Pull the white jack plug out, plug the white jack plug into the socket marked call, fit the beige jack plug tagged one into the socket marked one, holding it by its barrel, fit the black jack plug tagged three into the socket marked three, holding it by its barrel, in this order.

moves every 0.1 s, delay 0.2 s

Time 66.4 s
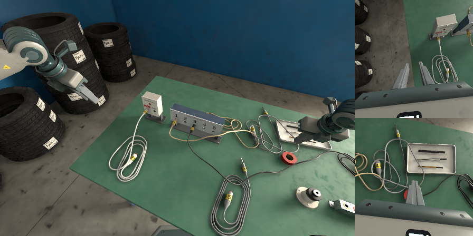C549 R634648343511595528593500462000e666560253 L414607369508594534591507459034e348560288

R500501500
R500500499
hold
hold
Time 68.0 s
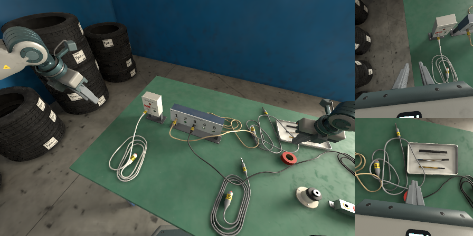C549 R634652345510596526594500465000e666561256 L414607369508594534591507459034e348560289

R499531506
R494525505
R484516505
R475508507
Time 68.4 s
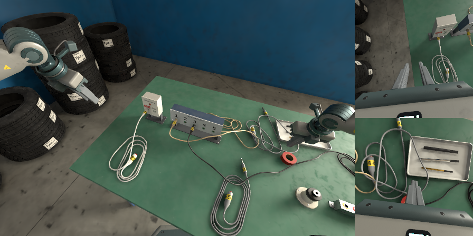C549 R634663347506597521596500470000e664564262 L414608369508594534591507459034e348560288

R468502508
R467500508
R472499506
R479499504
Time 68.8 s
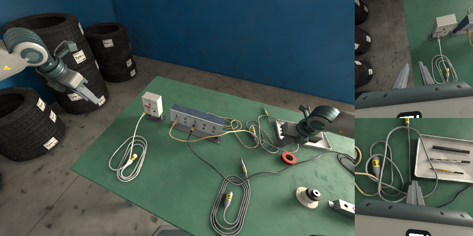C549 R626665350507597522596500471000e662567268 L414608369508594534591507459034e348560288

R494494501
R506488498
R513476496
R513464495
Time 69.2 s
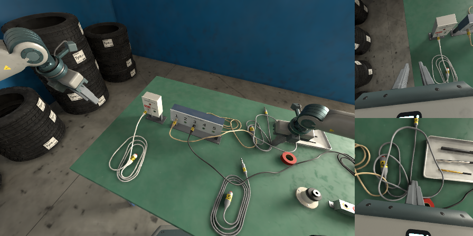C549 R622664351507597522596500470000e661568270 L414608369508594534591507459034e348560288

R509452495
R505443494
R502439492501501499500
R499437489502501498540
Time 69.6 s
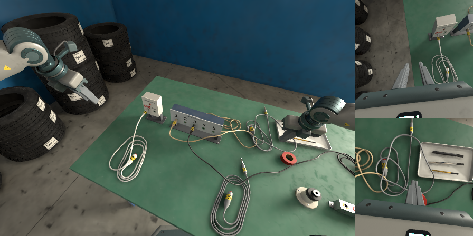C549 R626651350507597522596500470000e663563264 L414608369508594534591507459034e348560288

R497437484503502496540
R496438481504503496540
R495444480504503495540
R495451482504503495540
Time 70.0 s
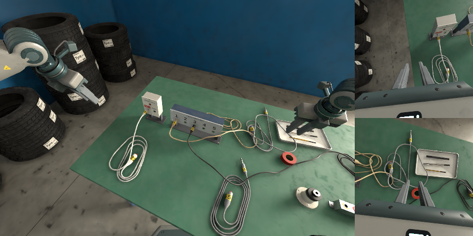C549 R625630346510596525595498469040e665558258 L414608369508594534591507459034e348560288

R496463486503502496521
R497474489
R499485493501501499500
hold
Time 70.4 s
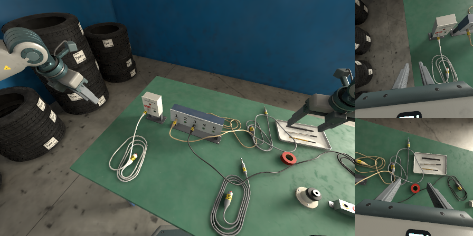C549 R624617341515595529594495466090e666556255 L414608369508594534591507459034e348560289

R500497498
hold
hold
hold
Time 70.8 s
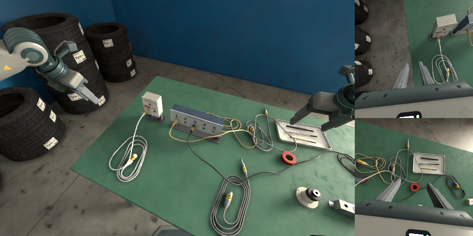C549 R624615340516594529594495466090e666555254 L414608369508594534591507459034e348560288

hold
hold
hold
hold
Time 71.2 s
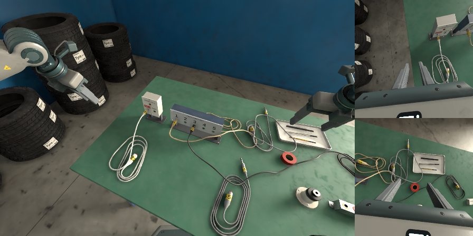C549 R624615340516594529594495466090e666555254 L414608369508594534591507459034e348560288

hold
hold
hold
hold
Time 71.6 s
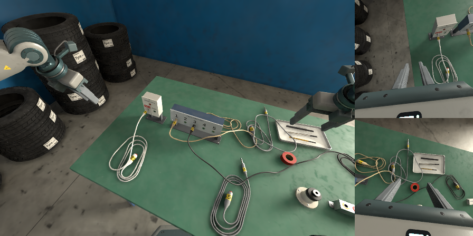C549 R624615340516594529594495466090e666555254 L414608369508594534591507459034e348560288

done
